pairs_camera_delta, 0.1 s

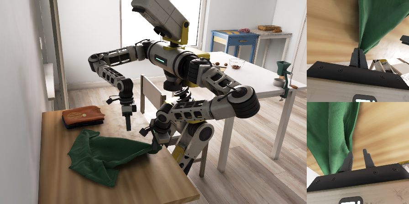R -121 122 1272, 6 97 25, -9 -25 96, 31. L 4 190 1121, -21 71 67, -31 -70 64, 3. Base. Camera 710, 3 -91 -41

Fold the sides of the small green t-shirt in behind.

R: position x=+4 y=+4 z=-5 rotation rx=+0.2 ry=+2.0 rz=+0.4 | L: position x=+0 y=+0 z=+0 rotation rx=+0.1 ry=+0.0 rz=+0.0 grip=-2
